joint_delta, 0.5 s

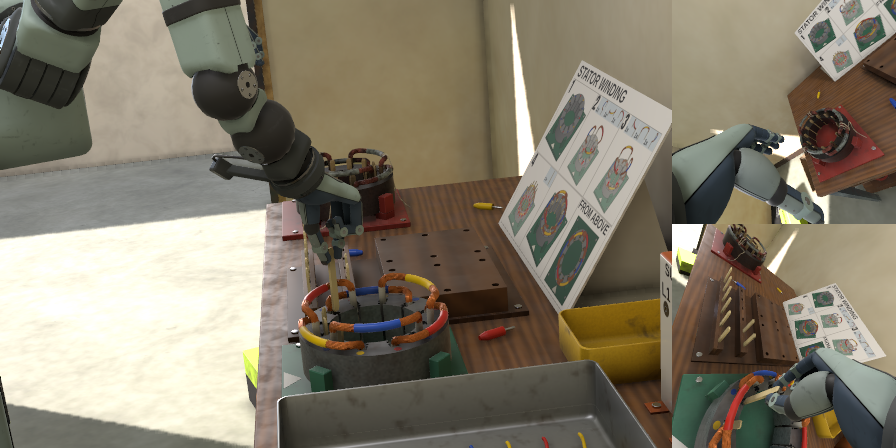R joints 150 36 -48 128 -39 -1 -78, 350 -383 152, 0 1 -100, 91 41 1, 1, tips 13 28 104, 13 47 106, 6 36 61, -8 34 54. L joints 168 -12 -20 138 -23 4 -6, 424 234 298, 1 0 -100, -100 0 -1, 81, tips 13 10 103, 18 -89 104, 3 -89 105, -11 -90 102. Torso joints 782. Base. Camera -48 -1507 574, 32 89 -31, 92 -37 -10

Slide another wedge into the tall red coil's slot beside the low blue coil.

R481516514491502511494499t500502500i500498499m500500500r500500500 B500500500
